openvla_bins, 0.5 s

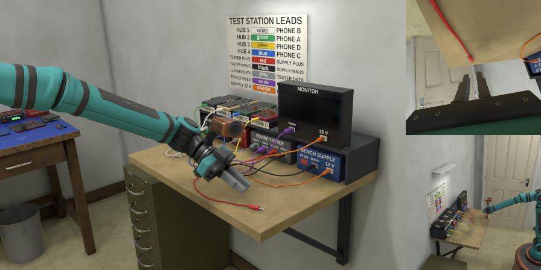R 108 137 1026, 74 62 -28, 55 -31 77, 17. Camera 535, -7 -94 -33

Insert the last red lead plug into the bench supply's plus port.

139 155 132 128 122 126 39
